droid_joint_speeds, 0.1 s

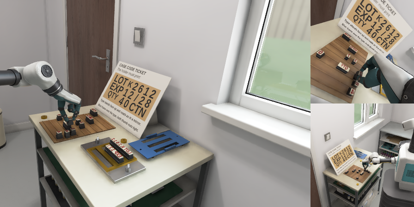R joints -18 38 103 14 -52 37, 370 -439 79, 0 0 -100, 94 -35 0, 3, tips 15 34 124, 16 61 125, 7 45 63, -10 42 56, -22 42 50. Torso joints 461. Base. Camera -184 -1095 458, 85 42 -33, 48 -87 11

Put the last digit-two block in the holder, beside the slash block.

[-0.09, 0.57, -0.47, 0.61, 0.55, -0.08, 1.00, 0.000, 0.000, 0.000, 0.000, 0.000, 0.000, 0.000, 0.000, 0.000, 0.000, 0.000, 0.000, 0.000, 0.000, 0.000, 0.000, 0.000, 0.000, 0.00]
